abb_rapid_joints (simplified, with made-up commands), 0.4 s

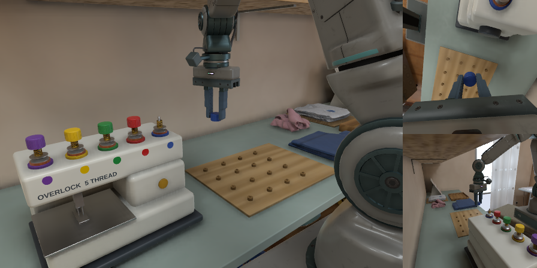R joints -14 20 -29 110 12 53 46, 508 -76 229, 0 0 -100, 92 40 0, 27. Torso joints 537. Base. Camera -44 329 418, 79 -51 -34, -55 -83 -2
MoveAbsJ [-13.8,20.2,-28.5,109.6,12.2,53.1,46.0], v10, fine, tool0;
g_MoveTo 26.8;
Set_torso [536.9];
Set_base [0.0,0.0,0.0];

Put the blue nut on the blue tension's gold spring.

MoveAbsJ [-26.6,15.0,-29.0,106.5,8.4,60.6,72.0], v300, fine, tool0;
g_MoveTo 17.6;
Set_base [-0.1,0.0,0.0];
